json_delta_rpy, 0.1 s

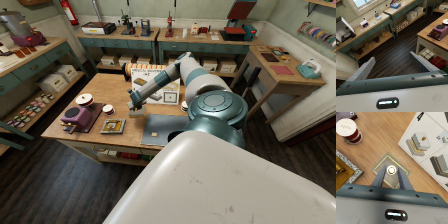R 623 -452 65, 44 -21 -87, -44 -90 0, 42. L 412 506 557, 81 4 -58, -7 -99 -16, 128. Base. Head -59 51. Camera 93 -65 769, 32 -54 -78, -86 -51 0

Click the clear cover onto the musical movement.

{"right": {"position": {"x": -0.2, "y": 0.4, "z": -0.9}, "grip": 0.09}}
